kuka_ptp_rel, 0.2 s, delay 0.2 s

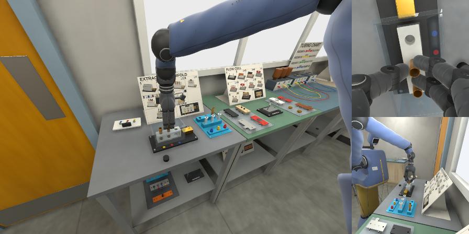R joints 129 19 -112 116 -66 30 -2, 623 24 1004, -1 0 -100, -99 -14 1, 3, tips 0 -13 176, 15 13 178, -15 13 178. Torso joints 543. Base. Head -1 34. Camera 144 -5 1377, 82 -2 -57, -2 -100 0

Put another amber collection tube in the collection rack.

GRIP(16.8)
SET_thumb({thumb_x 0.0, thumb_y -5.6, thumb_z 0.2})
SET_index({index_x 0.0, index_y 4.4, index_z -0.1})
SET_middle({middle_x 0.0, middle_y 4.6, middle_z 0.2})
